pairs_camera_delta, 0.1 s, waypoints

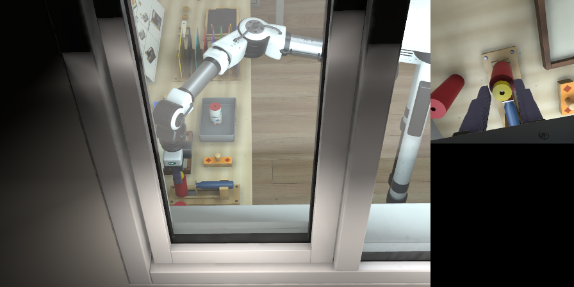R -100 83 1759, 8 68 73, 4 -73 68, 33. Base. Camera 1433, -6 -68 -73

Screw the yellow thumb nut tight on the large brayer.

position x=+0 y=+0 z=+0 rotation rx=-3.9 ry=-35.5 rz=-37.7 | base forward=+0 left=+0 turn_left=+0.0
